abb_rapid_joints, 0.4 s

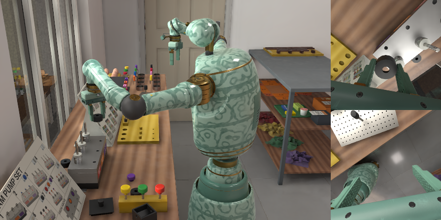R joints 133 80 -96 110 161 -145 89, 404 -429 253, 0 0 -100, 0 -100 0, 110. L joints 100 61 -73 98 -138 134 130, 504 357 188, 0 0 -100, 60 80 0, 41. Torso joints 251. Base. Camera -251 1640 807, 30 -88 -37, -95 -33 0
T_ROB_R: MoveAbsJ [132.9,80.3,-96.4,110.0,161.1,-144.6,89.2], vmax, fine, tool0;
T_ROB_R: g_MoveTo 110.0;
T_ROB_L: MoveAbsJ [100.1,61.4,-72.6,98.4,-138.0,134.5,130.2], vmax, fine, tool0;
T_ROB_L: g_MoveTo 41.4;
Set_torso [250.9];
Set_base [0.0,0.0,0.0];

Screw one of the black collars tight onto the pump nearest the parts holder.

T_ROB_R: MoveAbsJ [132.9,80.4,-96.4,110.0,161.2,-144.6,89.2], vmax, fine, tool0;
T_ROB_L: MoveAbsJ [104.1,55.8,-74.8,83.6,-142.2,137.1,131.6], vmax, fine, tool0;
T_ROB_L: g_MoveTo 31.4;
Set_base [0.1,0.0,0.0];
